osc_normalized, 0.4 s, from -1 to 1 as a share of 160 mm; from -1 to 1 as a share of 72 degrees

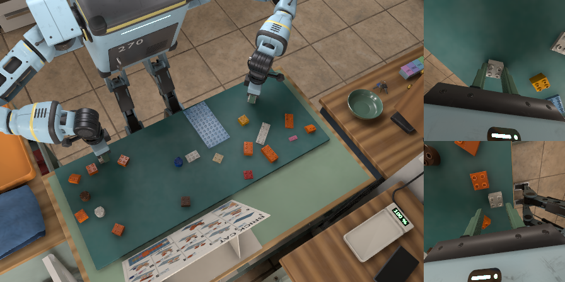R 335 -297 866, 0 1 -100, -100 -5 0, 49. L 378 319 833, -1 1 -100, 69 -72 -1, 30. Base. Camera 981 -294 2019, -38 27 -88, 51 86 4

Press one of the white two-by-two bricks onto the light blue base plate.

[0.000, 0.000, 0.000, 0.000, 0.000, 0.000, 0.11, 0.014, -0.182, 0.109, 0.000, 0.000, -0.076, 0.65, 0.000, 0.000, 0.000]
